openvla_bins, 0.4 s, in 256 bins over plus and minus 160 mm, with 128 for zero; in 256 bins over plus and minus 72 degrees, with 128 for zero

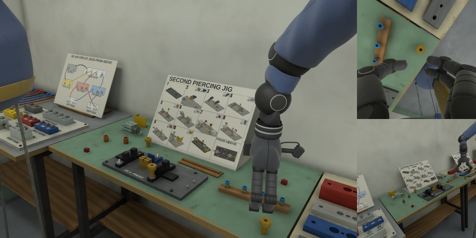R 199 202 735, -3 94 34, -18 33 -93, 41, tips 0 -32 159, 15 31 160, -15 31 160. Base. Camera 521, 2 -94 -34

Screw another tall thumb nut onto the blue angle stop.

140 146 125 128 112 122 68 128 128 128 128 128 128 128 128 128 128 128 128
